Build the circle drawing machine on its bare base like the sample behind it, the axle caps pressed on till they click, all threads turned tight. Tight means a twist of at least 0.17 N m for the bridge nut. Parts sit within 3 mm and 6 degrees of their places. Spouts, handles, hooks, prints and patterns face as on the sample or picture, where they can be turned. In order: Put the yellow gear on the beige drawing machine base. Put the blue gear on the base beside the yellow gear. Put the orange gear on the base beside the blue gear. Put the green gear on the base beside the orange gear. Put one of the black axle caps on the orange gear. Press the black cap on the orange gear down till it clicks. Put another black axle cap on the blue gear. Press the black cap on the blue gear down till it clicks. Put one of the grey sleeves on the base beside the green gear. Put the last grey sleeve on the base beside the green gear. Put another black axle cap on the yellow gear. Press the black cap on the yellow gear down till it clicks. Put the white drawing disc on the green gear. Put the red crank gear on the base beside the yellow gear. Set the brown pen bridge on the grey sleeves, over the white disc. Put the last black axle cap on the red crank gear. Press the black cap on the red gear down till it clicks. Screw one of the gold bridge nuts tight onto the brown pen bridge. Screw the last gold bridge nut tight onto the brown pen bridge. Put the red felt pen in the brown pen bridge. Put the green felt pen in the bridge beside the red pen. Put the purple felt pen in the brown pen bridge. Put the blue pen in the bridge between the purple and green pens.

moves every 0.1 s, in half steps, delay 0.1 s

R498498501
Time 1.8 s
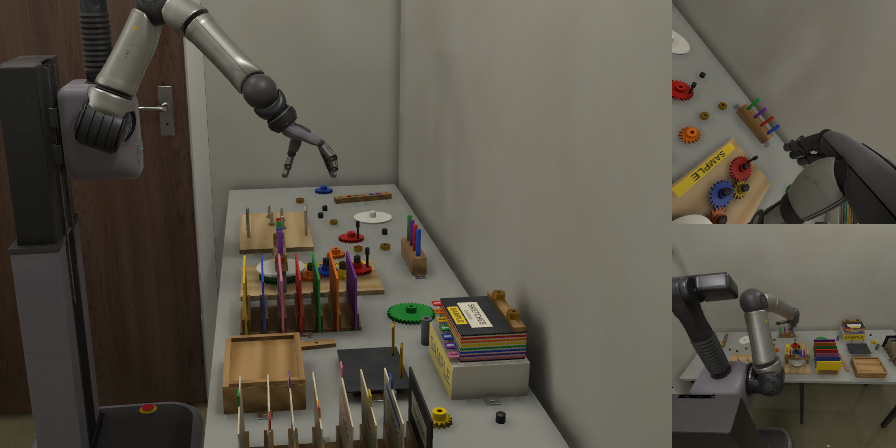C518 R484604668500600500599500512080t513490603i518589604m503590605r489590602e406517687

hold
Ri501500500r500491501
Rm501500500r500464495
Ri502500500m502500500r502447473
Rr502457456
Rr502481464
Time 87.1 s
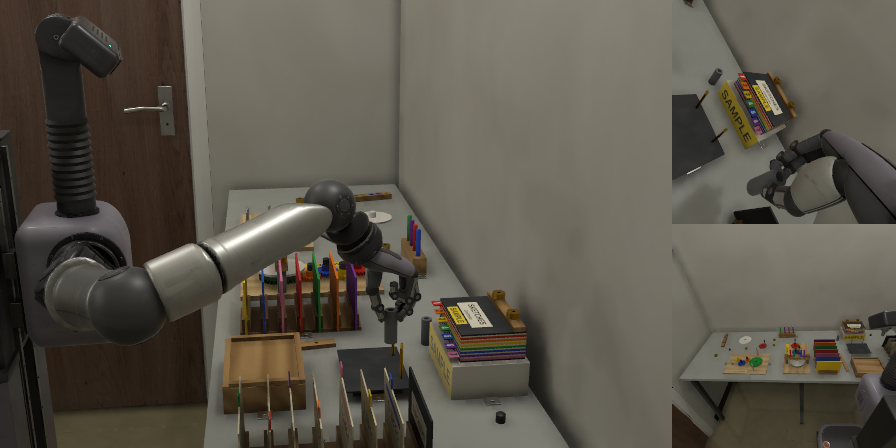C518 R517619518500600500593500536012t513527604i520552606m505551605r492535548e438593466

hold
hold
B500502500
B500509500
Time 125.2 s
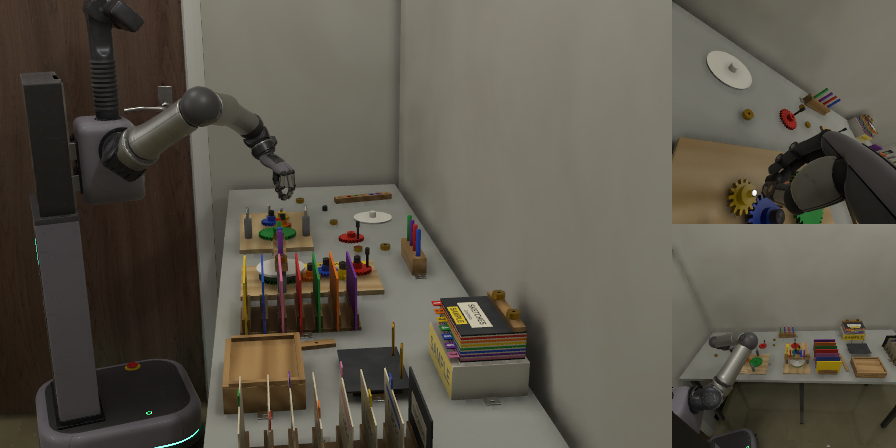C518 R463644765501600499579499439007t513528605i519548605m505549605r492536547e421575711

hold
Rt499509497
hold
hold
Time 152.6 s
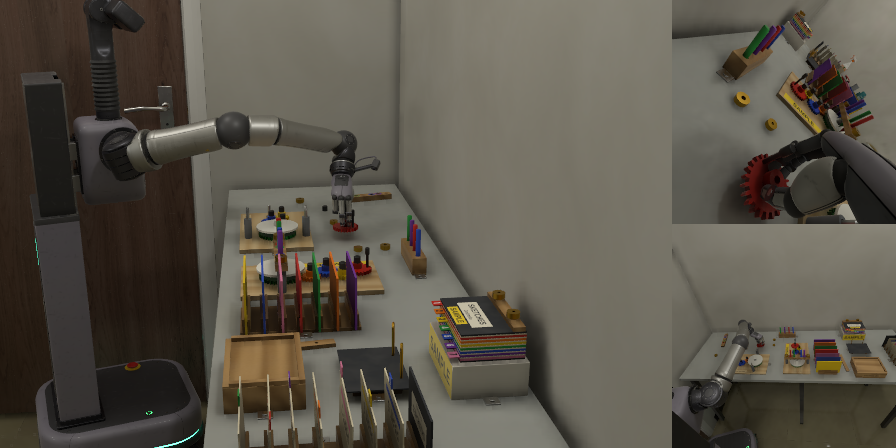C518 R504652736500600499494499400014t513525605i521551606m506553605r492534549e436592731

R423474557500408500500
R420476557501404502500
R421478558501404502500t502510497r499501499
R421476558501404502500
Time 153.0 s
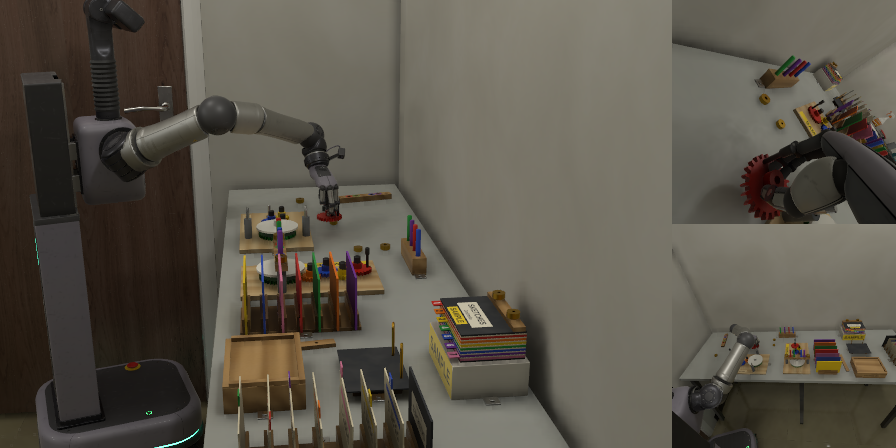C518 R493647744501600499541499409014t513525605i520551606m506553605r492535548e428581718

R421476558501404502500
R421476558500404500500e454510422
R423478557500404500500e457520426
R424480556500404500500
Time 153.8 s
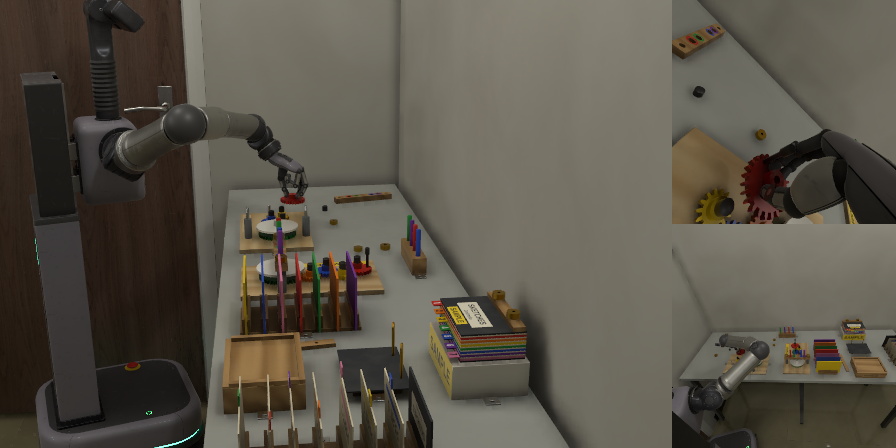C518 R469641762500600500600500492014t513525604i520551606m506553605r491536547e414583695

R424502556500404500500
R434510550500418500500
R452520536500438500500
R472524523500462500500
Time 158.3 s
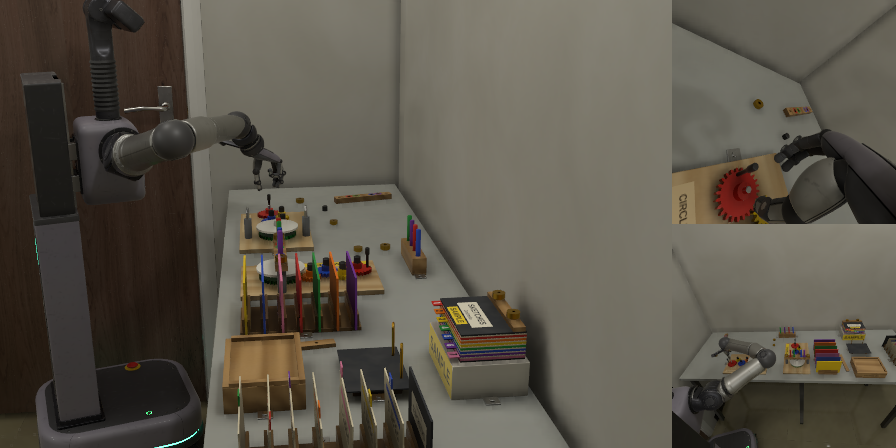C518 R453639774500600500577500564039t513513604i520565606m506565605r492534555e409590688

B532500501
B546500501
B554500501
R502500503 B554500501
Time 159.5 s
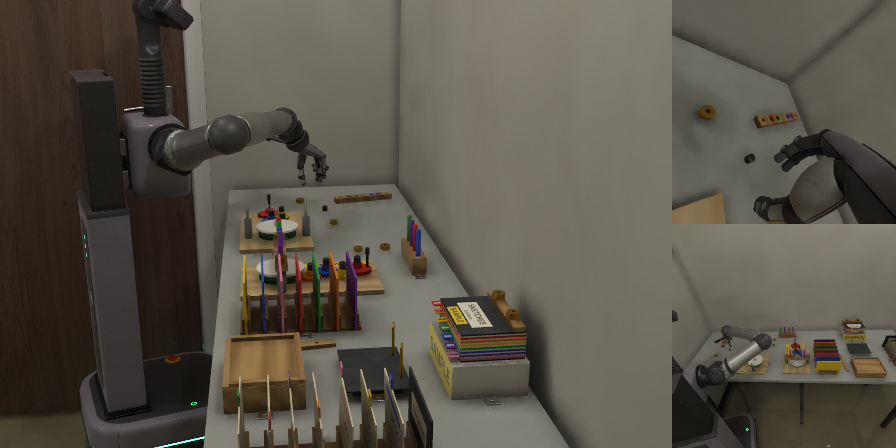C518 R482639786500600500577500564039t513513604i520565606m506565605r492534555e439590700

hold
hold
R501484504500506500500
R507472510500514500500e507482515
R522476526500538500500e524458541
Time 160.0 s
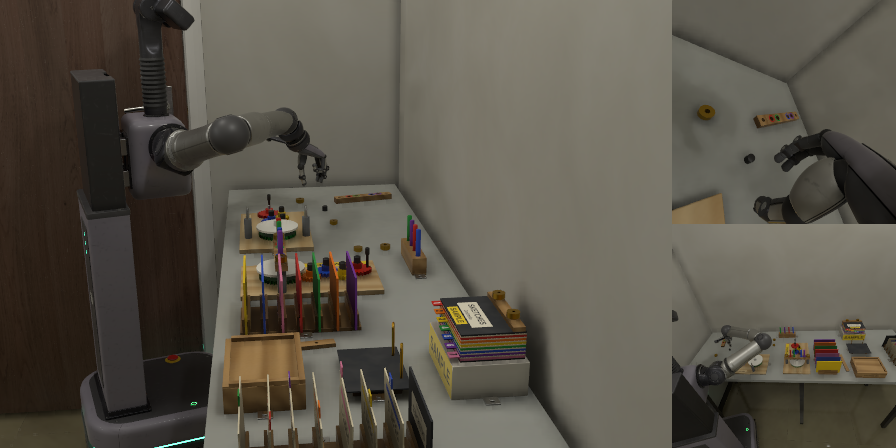C518 R482638786500600500577500563039t513513604i520565606m506565605r492534555e439589700

R534490542500564500500e543432577
R546510556500584500500e556416612
R550520563500594500500e555410640
R551526564501596497500e551422655
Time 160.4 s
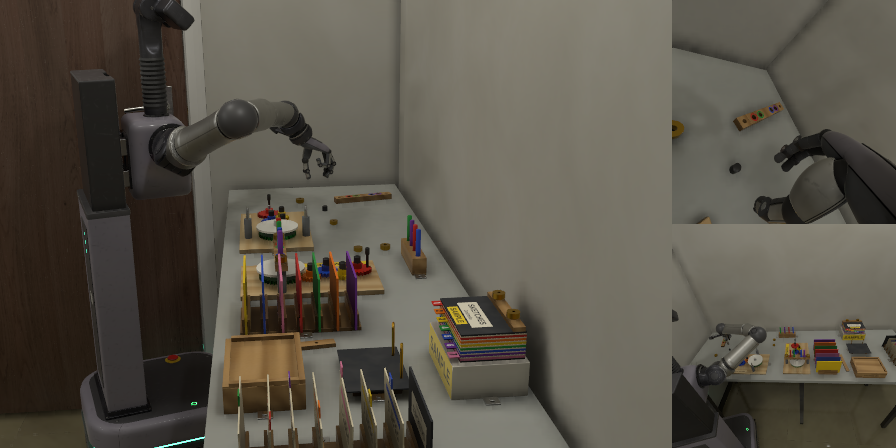C518 R487636791499600500592501539039t513513604i520565606m506565605r492534555e444580710

R550526563501596497500
R550526563501596497500
R552528562501598497500
R550528563501598497500
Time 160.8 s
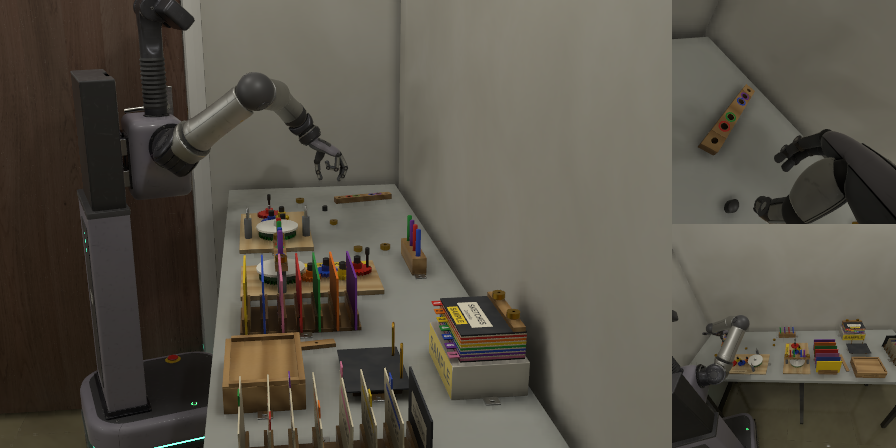C518 R495640800499600500599501487039t513513604i520565606m506565605r492534555e452570735

R549528561501598497500
R548528562501596497500
R549528561500594500500
R548530559500590500500
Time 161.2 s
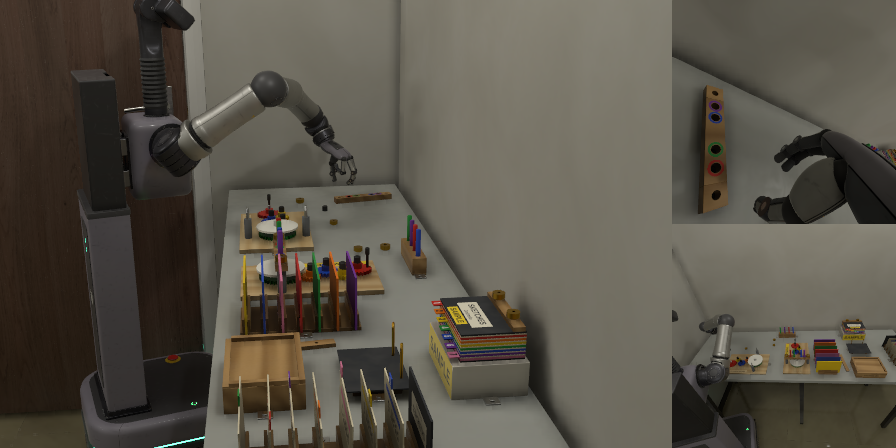C518 R504645810500600500578500437039t513513604i520565606m506565605r492534555e457574760

R546532556500586500500
R535534546501570497500
R523536532501552497500
R512528518501530497500
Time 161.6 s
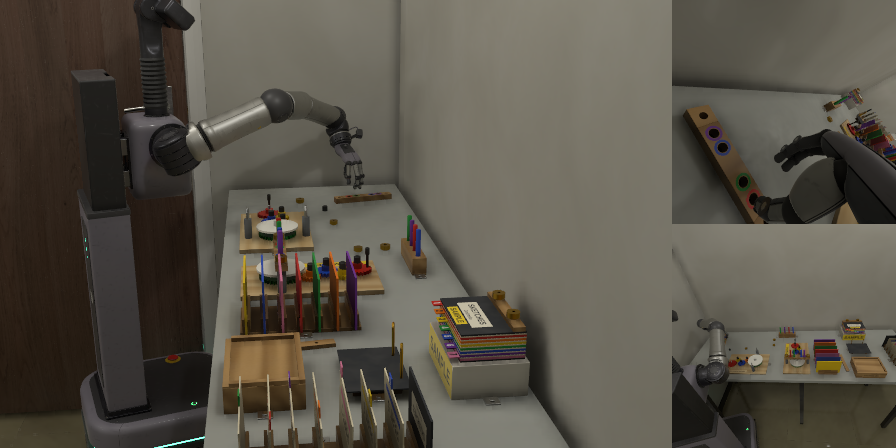C518 R512651819499600499540500408039t513513604i520565606m506565605r492534555e459589781

hold
R501506502
hold
hold
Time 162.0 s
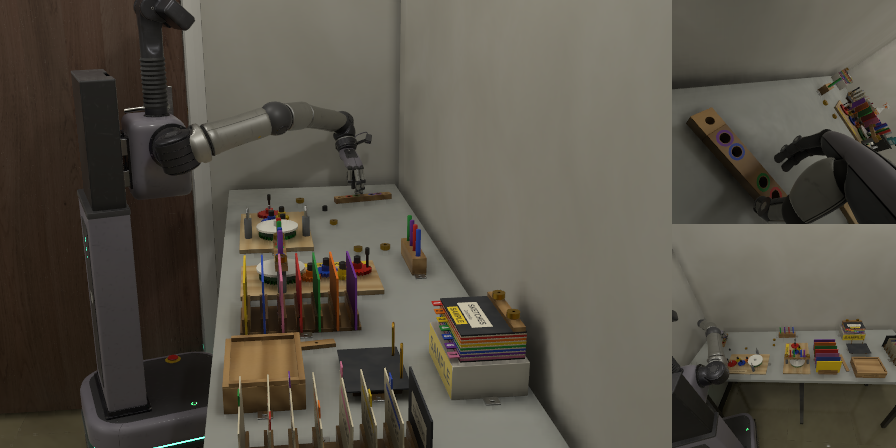C518 R513654821500600500527500404039t513513604i520565606m506565605r492534555e458597788

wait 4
R499496498
hold
hold
hold
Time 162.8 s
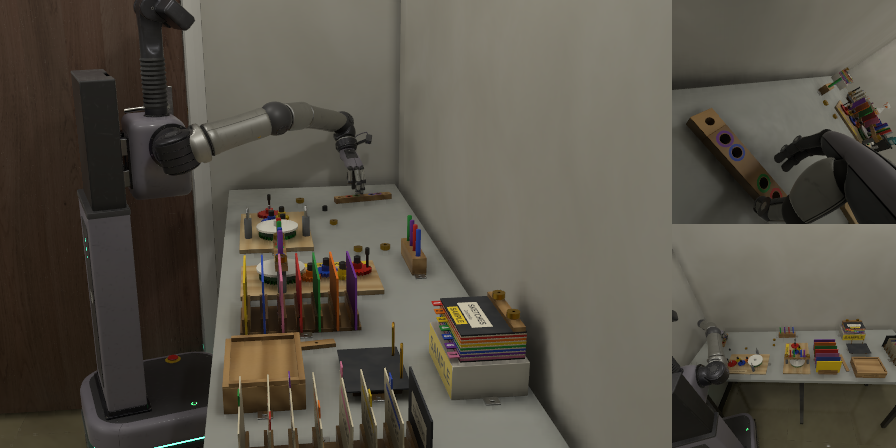C518 R513654821500600500528500404039t513513604i520565606m506565605r492534555e458596787

R498510501t500502500i500497499m500498500
R498524501500502500500t500505500i500494499m500495500
R498534501i500494500
R498534501t500504500m500495500
R498524501t500503500i500496500m500495500
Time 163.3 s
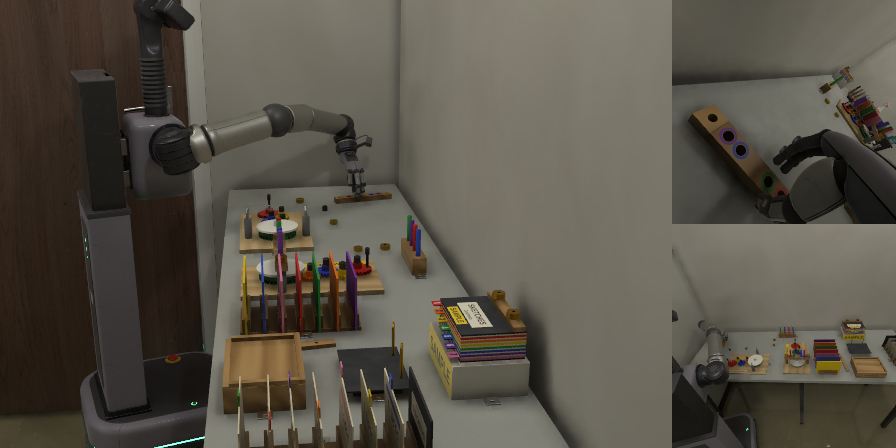C518 R513657821500600500527500404031t513517604i520560605m506561605r492534555e458598788

R497514499t500503500i500494500m500495500
Rt500504500m500495500
Ri500495500m500495500
Rt500502500i499498500m500499500
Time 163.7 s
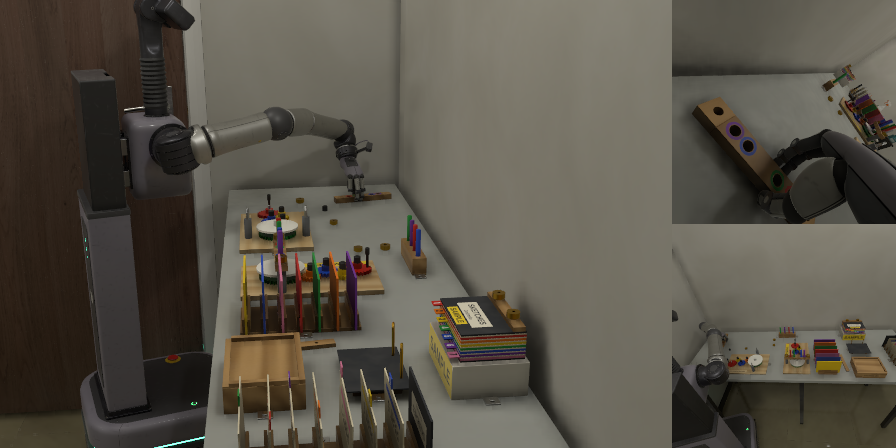C518 R513661821500600500527500404024t513519604i520556606m506556605r492534555e458600788

Rt500508498i499496498m499497498r500500499
Rt501514496i499493497m499495497r500500497
Rt501516496m500494497
R498500501i499492498m500493498
Rr500500498
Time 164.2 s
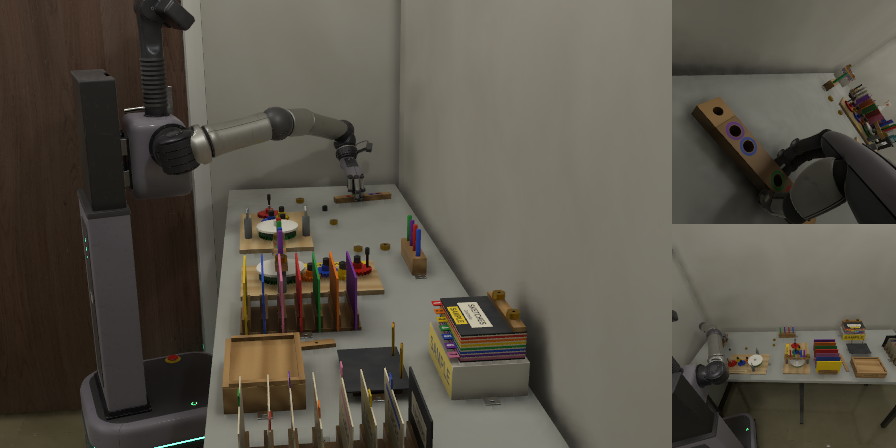C518 R513661821500600500527500404021t513520604i520554605m505555605r492534553e458600788

Rr500500498
Rr500500498
hold
Rr500500498
hold
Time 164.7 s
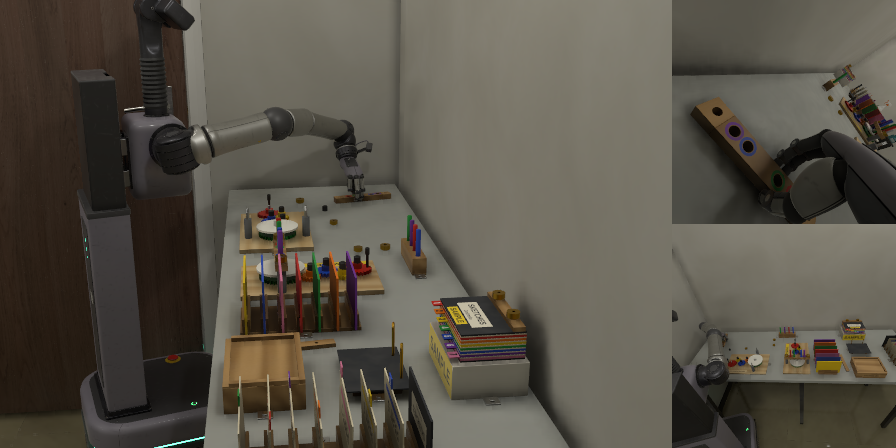C518 R513661821500600500527500404021t512520604i520554605m505554605r492534549e458600788

R497490499
R497474499t502515496r500501499
R497458499
R498446501
R498452501
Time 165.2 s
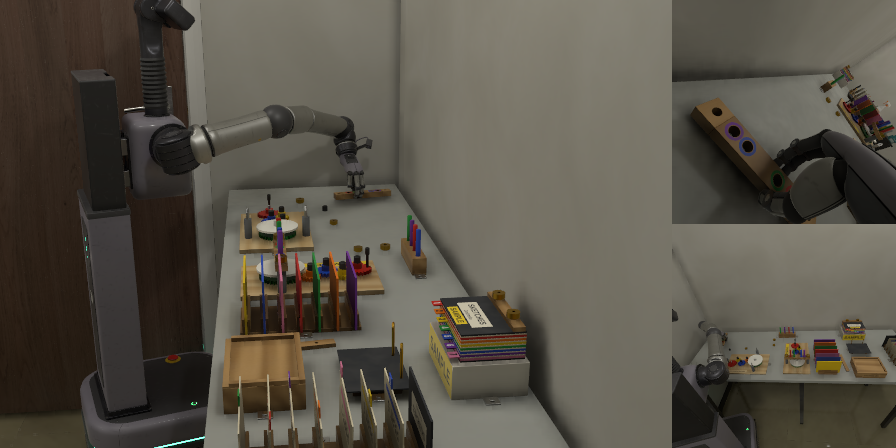C518 R513657821500600500527500404021t513520604i520554605m505554605r492535548e458599788

R498466501r500501499
hold
hold
hold
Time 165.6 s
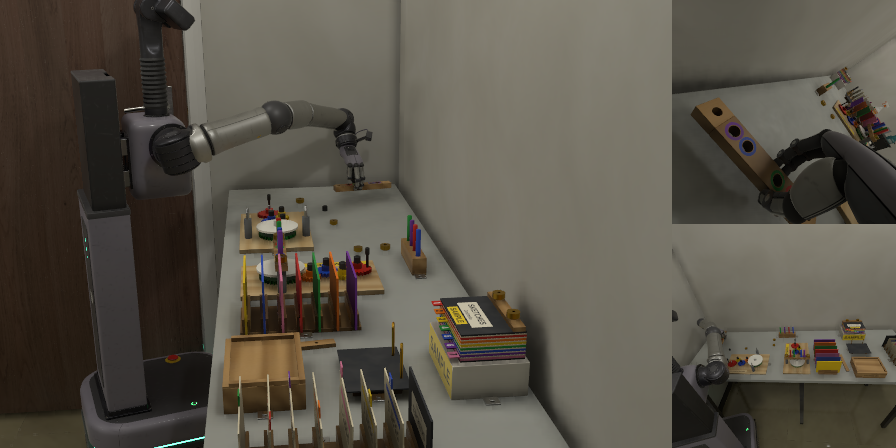C518 R513652821500600500527500404021t513520604i520554605m505554605r492536547e458596788

hold
R497482499501500497500
R497460499
R497428499
R497404499
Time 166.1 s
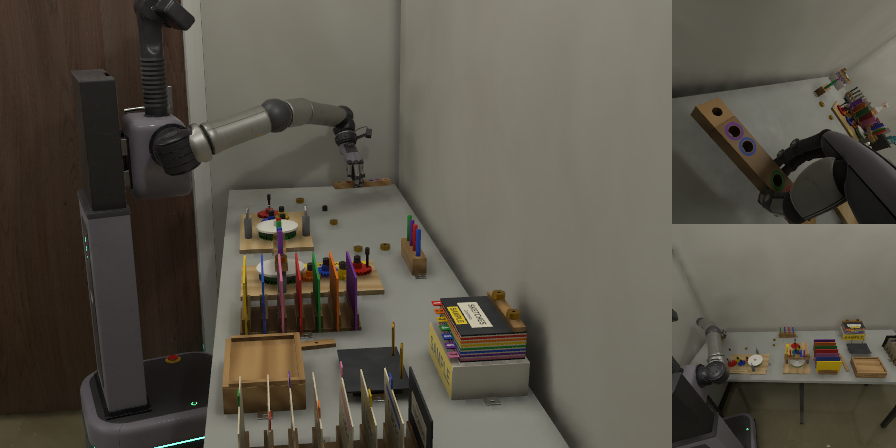C518 R513649821501600500527500404021t513520604i520554605m505554605r492536547e458594787

R498406501502500499500
R498422501
R497450499
hold
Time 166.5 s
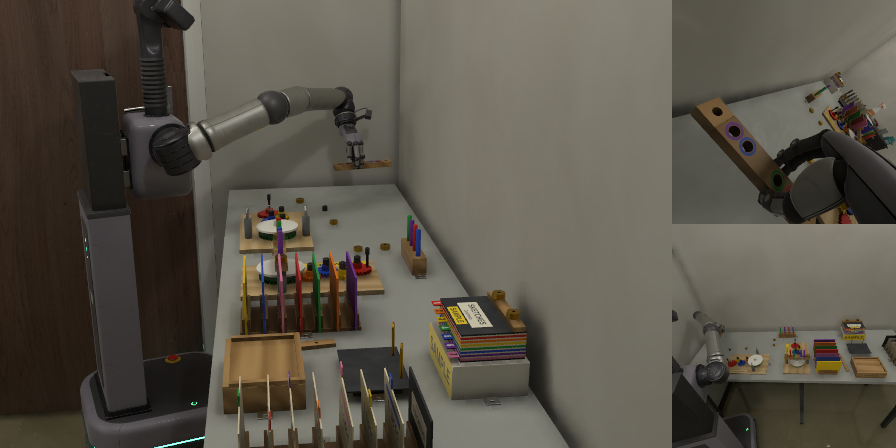C518 R513635821501600501527500404021t513520604i520554605m505554605r492536547e456589787

hold
hold
R498498501
hold
hold
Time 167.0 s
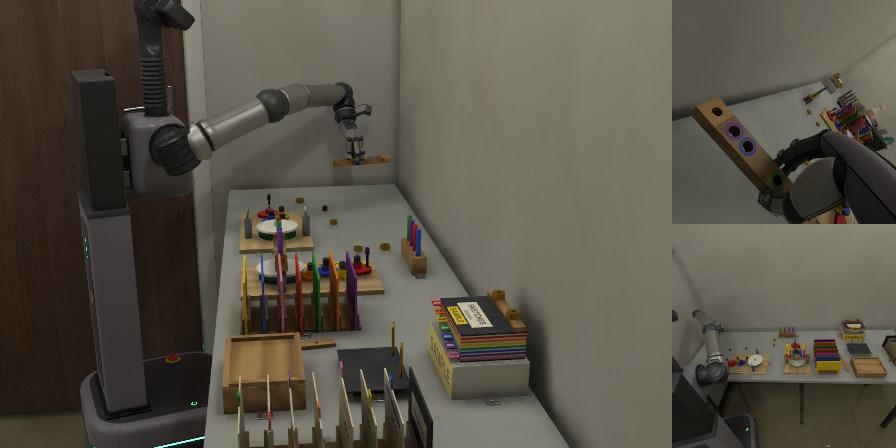C518 R513633821501600501527500404021t513520604i520554605m505554605r492536547e455588787

hold
B496501498
B487502490
B473505480
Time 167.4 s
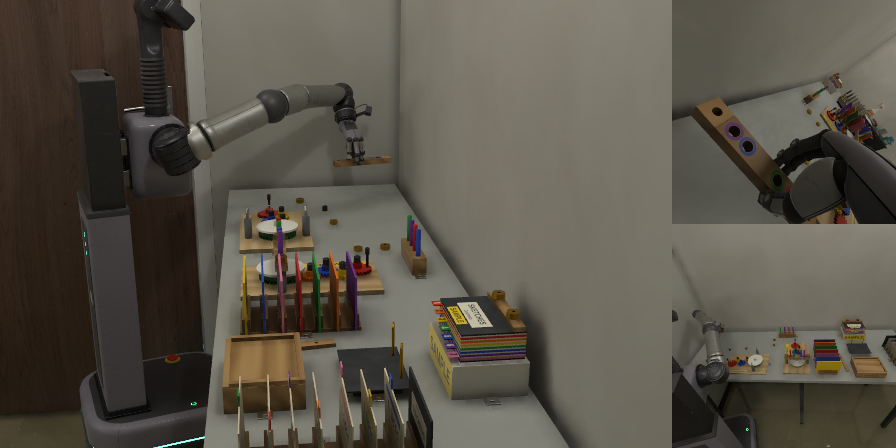C518 R513634821501600501526500404021t513520604i520554605m505554605r492536547e455588787

B459508469
B448511462
B441513456
B439514454
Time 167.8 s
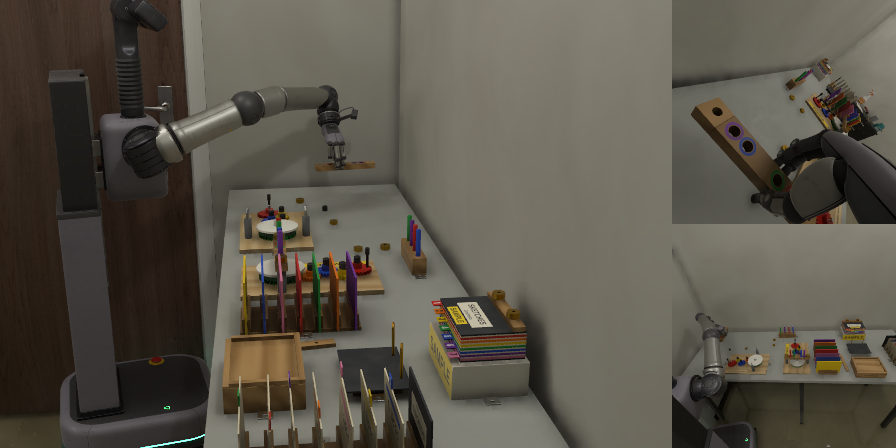C518 R497633803501600501517500401021t513520604i520554605m505554605r492536547e440588777

B440513455
B445512458
B453510464
B465507473
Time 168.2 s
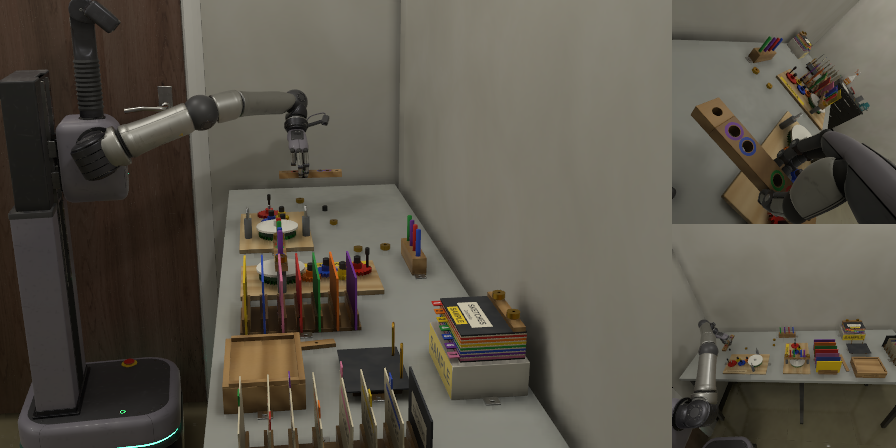C518 R474633783502600501504500400021t513520604i520554605m505554605r492536547e413588764

B479504484
hold
hold
hold
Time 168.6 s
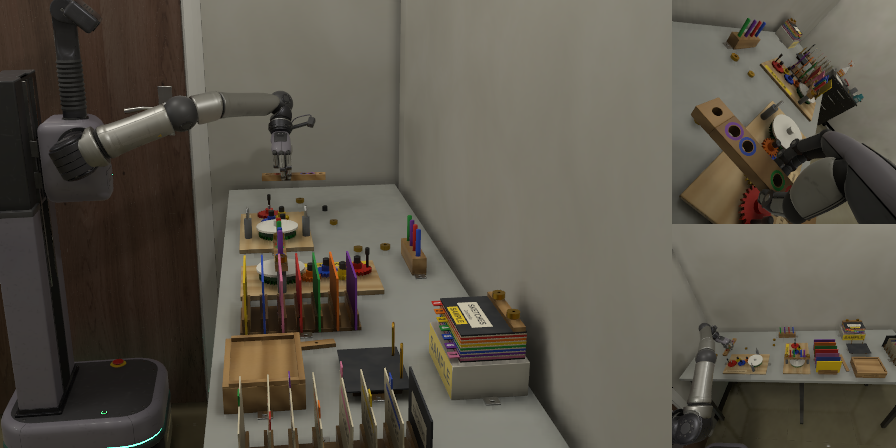C518 R466633777502600500500500400021t513520604i520554605m505554605r492536547e401588760

hold
hold
hold
hold
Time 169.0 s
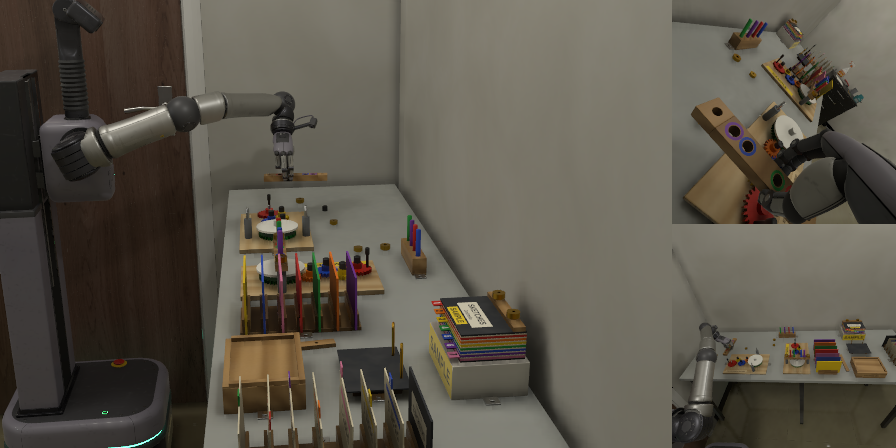C518 R466633777501600500500500400021t513520604i520554605m505554605r492536547e402588760

R498484497
R496470486
R488466453500498500500
R481474415500496500500
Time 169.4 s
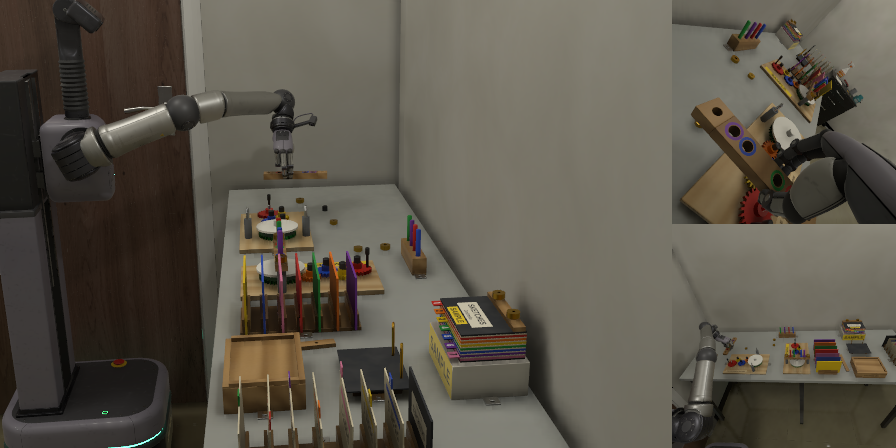C518 R466631776501600500501500400021t513520604i520554605m505554605r492536547e402587760

R473488382500494500500
R467500364500492500500
R465506361497492499500
R465510361497492499500
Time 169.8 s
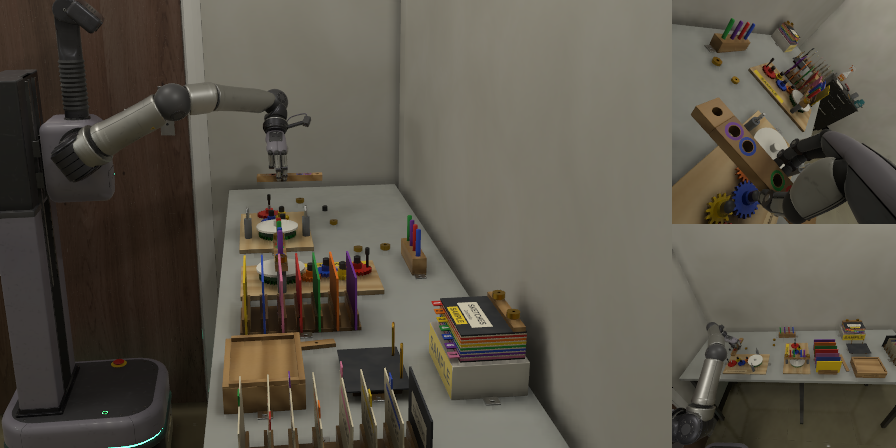C518 R463629758502600500504500400021t513521604i520554605m505554605r492536547e399578742

R466514363498492501500
R468518373
R475524402498496501500
R483530437
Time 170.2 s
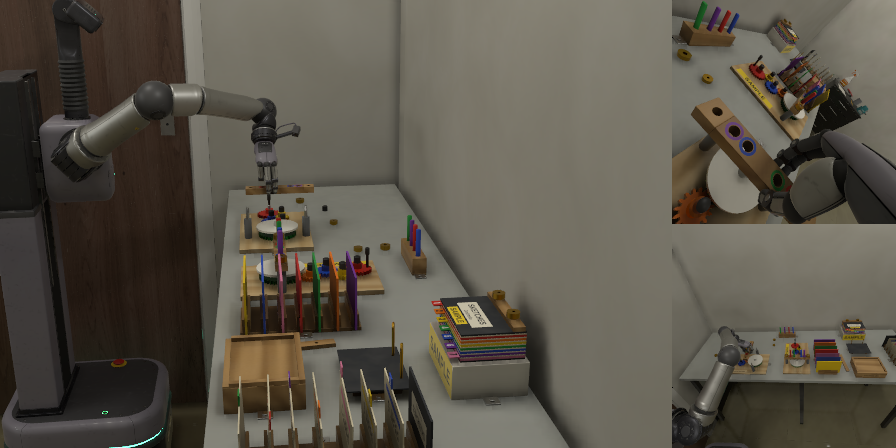C518 R458632736501600500508499400021t513521604i520554605m505554605r492536547e393573722

R490524470
R495514489500498500500
hold
hold
